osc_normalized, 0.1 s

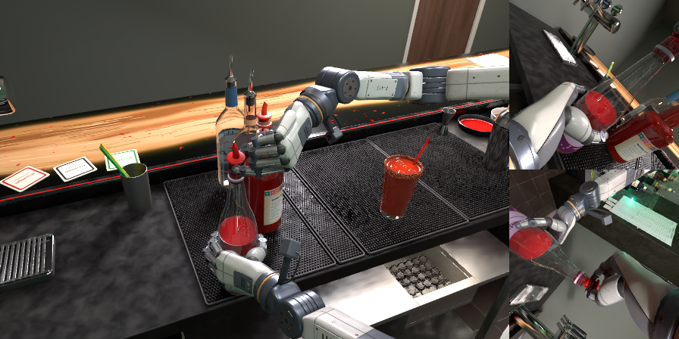R 581 111 313, 87 39 -30, -46 86 -23, 6, tips 16 31 124, 15 61 125, 7 45 63, -10 43 56, -22 41 51. L 588 105 126, 37 -90 -23, -92 -38 0, 69, tips 15 -7 124, 21 -91 126, 4 -90 126, -13 -92 122, -28 -90 109. Camera 332 622 682, 33 -76 -56, -92 -39 0

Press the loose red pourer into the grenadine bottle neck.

[-0.003, 0.002, -0.001, 0.000, 0.000, 0.000, 1.00, 0.000, 0.000, 0.000, 0.000, 0.000, 0.000, 0.000, 0.000, 0.000, 0.000, 0.000, 0.000, 0.000, 0.000, 0.000, 0.000, 0.000, 0.000, 0.000, 0.000, 0.000, -0.11, 0.000, 0.000, 0.000, 0.000, 0.000, 0.000, 0.000, 0.000, 0.000, 0.000, 0.000, 0.000, 0.000, 0.000, 0.000]
